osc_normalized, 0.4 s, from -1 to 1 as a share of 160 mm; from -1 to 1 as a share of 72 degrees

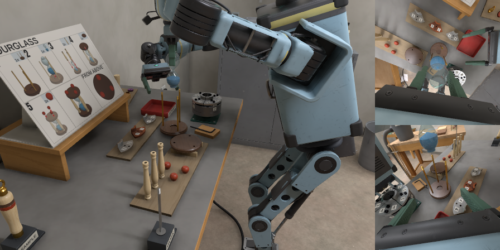R 515 15 135, -50 71 -50, 81 59 2, 110. L 442 126 287, 1 0 -100, 13 -99 0, 48. Base. Camera 198 1089 559, 17 -87 -47, -98 -20 1

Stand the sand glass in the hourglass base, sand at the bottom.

[0.001, 0.003, -0.021, 0.006, 0.024, -0.006, -0.99, 0.005, -0.028, -0.043, 0.000, 0.000, 0.000, 0.23, 0.000, 0.000, 0.000]
